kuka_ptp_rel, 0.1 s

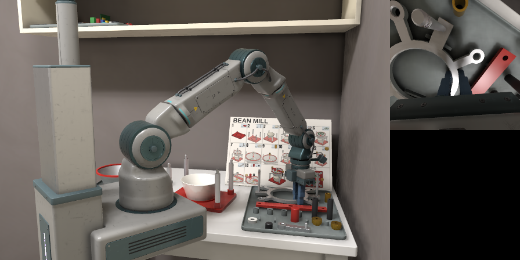R joints 9 53 5 88 -6 40 14, 633 -53 20, 0 1 -100, -26 -96 0, 14. Torso joints 488. Base. Camera -401 -861 495, 58 80 -17, 81 -59 0

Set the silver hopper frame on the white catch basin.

PTP_REL {A1 -0.53, A2 -1.89, A3 -0.12, A4 0.88, A5 0.31, A6 1.16, A7 0.80}
GRIP(0.0)
